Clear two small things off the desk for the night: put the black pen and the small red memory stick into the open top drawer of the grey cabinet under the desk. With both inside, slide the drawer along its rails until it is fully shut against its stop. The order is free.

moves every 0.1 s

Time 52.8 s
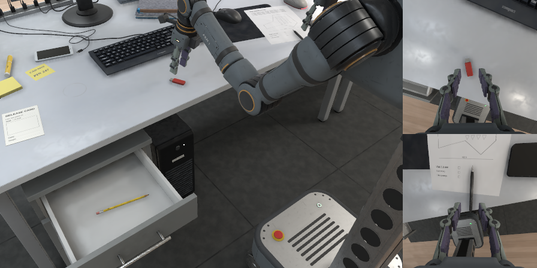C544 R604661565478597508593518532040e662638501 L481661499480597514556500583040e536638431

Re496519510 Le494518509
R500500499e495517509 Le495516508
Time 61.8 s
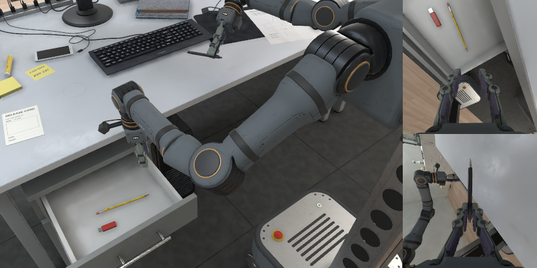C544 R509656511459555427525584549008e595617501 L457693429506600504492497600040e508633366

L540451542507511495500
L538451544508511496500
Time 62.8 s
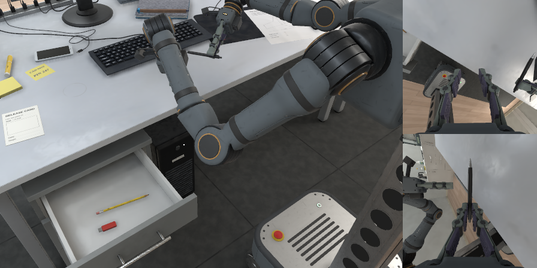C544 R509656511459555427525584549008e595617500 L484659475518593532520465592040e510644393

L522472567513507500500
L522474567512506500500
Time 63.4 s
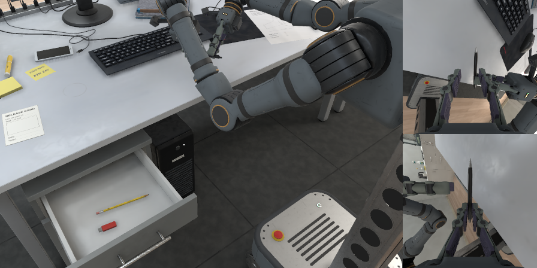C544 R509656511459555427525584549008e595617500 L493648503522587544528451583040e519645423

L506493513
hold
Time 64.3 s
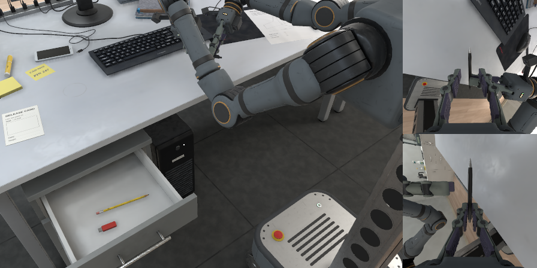C544 R509656511459555427525584549008e595617500 L494647506523586545528450582040e521644426

hold
hold
L504509505500501501500
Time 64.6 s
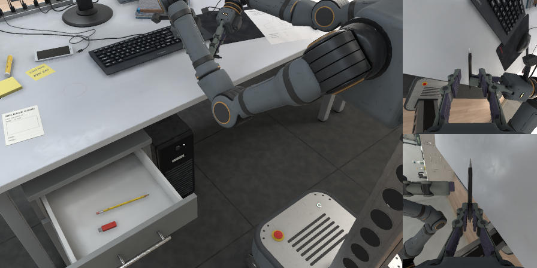C544 R509656511459555427525584549008e595617500 L494647506522586545528450582040e521644426

L506519510
L508526514
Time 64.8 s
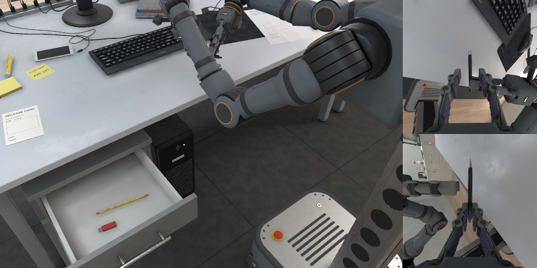C544 R509656511459555427525584549008e595617500 L495651508523586545529450581040e522645427

L508525514
L506518509
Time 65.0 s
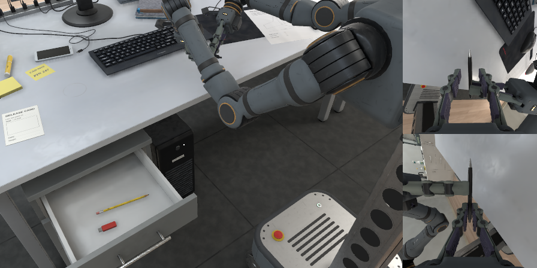C544 R509656511459555427525584549008e595617500 L496654510523586545529450581040e525646428

hold
hold
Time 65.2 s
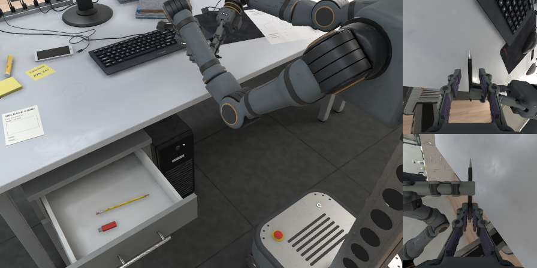C544 R509656511459555427525584549008e595617500 L496657511522586545529450581040e526647428

L502499500500500500460
hold
hold
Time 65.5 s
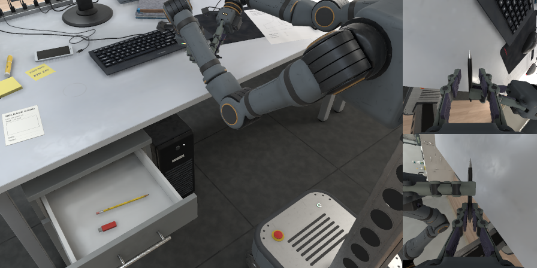C544 R509656511459555427525584549008e595617500 L496657511523586545529450581040e526647428

hold
hold
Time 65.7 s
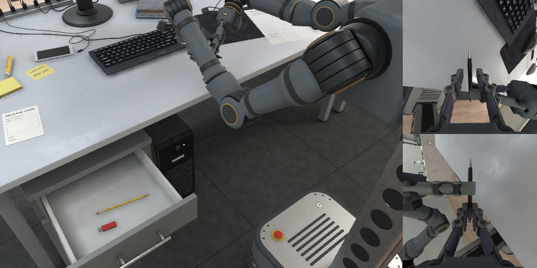C544 R509656511459555427525584549008e595617500 L496657511523586545529450581024e526647428

hold
hold
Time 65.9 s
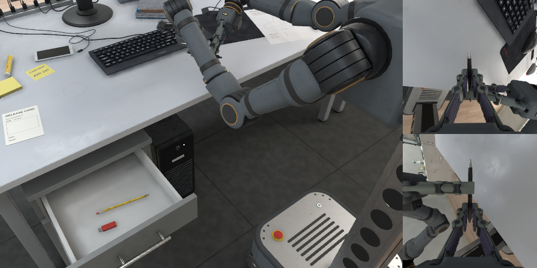C544 R509656511459555427525584549008e595617500 L496657511523586545529450581008e526647428

hold
hold
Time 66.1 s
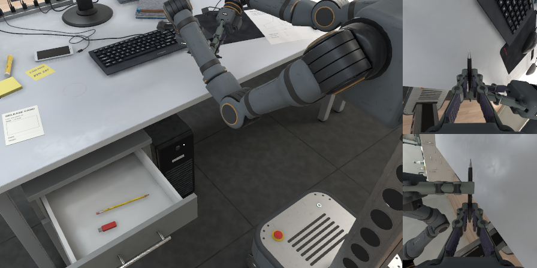C544 R509656511459554427525584549008e595617500 L496657511523586545529450581008e526647428

L501499499
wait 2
R502499499500500500532
hold
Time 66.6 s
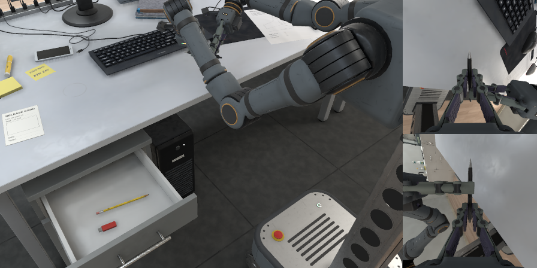C544 R509656511459554427525584549008e595617500 L496657511523586545529450581008e526647428

hold
hold
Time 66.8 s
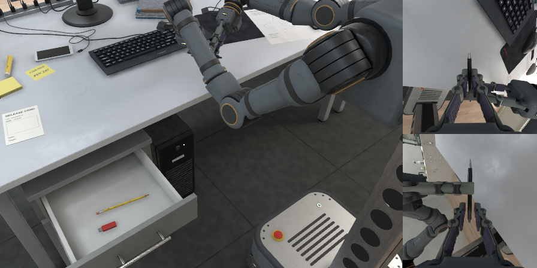C544 R509656511459554427525584548026e595617501 L496657511523586545529450581008e526647428

hold
hold
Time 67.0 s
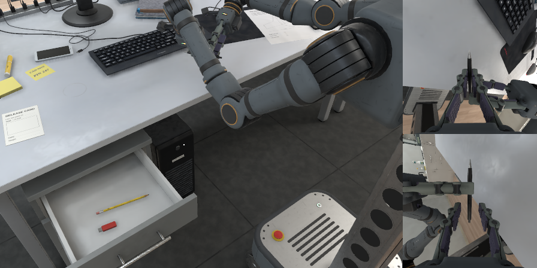C544 R509656511459554427525584549040e595617501 L496657511523586545529450581008e526647428

R505495502 L498499494
R508489509501500501500 L493500485498499501500
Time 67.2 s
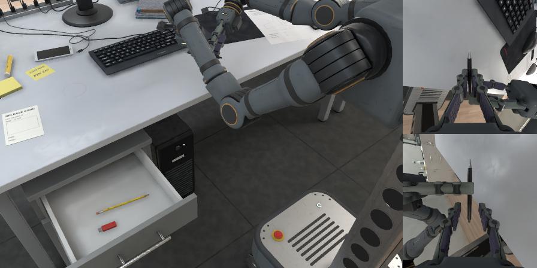C544 R509656512459554427525584549040e595617501 L496657511523586545529450581008e526647428

R512480520502500502500 L486502469496497502500
R515469530503500503500 L481503453494496502500
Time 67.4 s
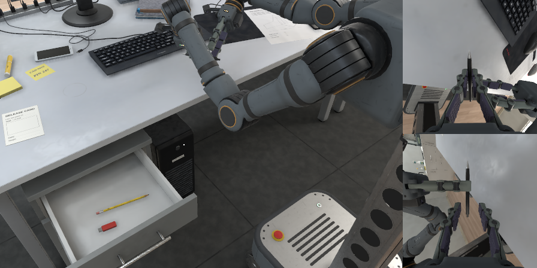C544 R510654514458555428524584549040e596616502 L494657507521587544529451583008e524647425

R515465533503500503500 L479503439492496502500
R514467530503501503500 L480503432490496502500
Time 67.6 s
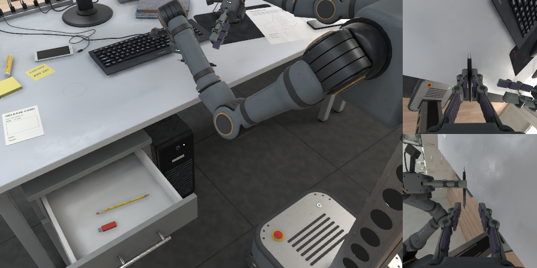C544 R512648520457555429523583551040e597612505 L491658498519589541527455585008e520648417

R511476520 L483504428489496502500
R508486510 L486505427487495502500
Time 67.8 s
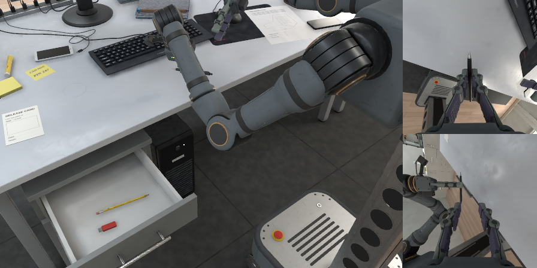C544 R514644525456556430522583552040e598609508 L487658486516592537526460588008e516648407

R505493503500500501500 L487508427486495502500
L487512427484495502500
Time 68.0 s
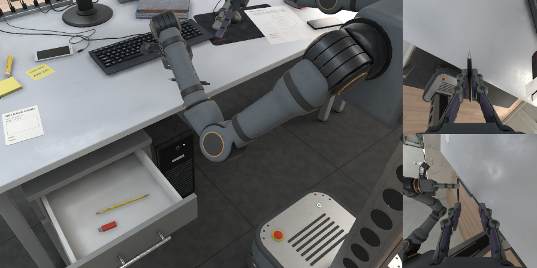C544 R515642526456556430522583552040e598607508 L485660474514594530523467592008e512646395

L484519430484495501500
L481527435484495501500
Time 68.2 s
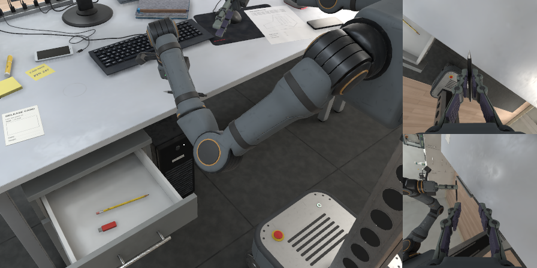C544 R515642526456556430521583552040e598607509 L482662463512597522521476595008e509642384

L477536442486495501500
L474543450488495501500
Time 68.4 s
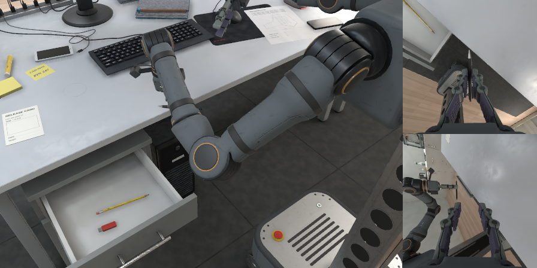C544 R515642526456556430521583552040e598607509 L479668453512598514518484597008e507637375

L471548455490495501500
L469550459492495502500
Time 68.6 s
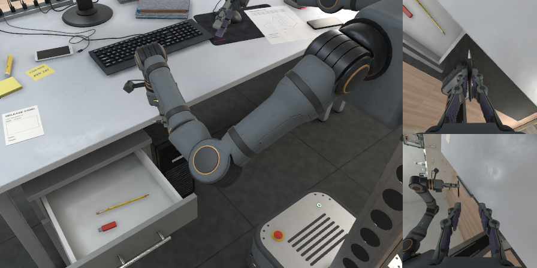C544 R515642526456556430521583552040e598607509 L475674447511599510516488598008e507635371

L468551461494495502500
L468552462495495503500
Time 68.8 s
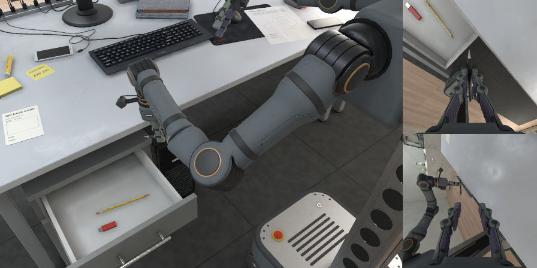C544 R515642526456556430521583552040e598607509 L468685439511599505513494599008e508635369

L468553463496494503500
L469553463497494504500
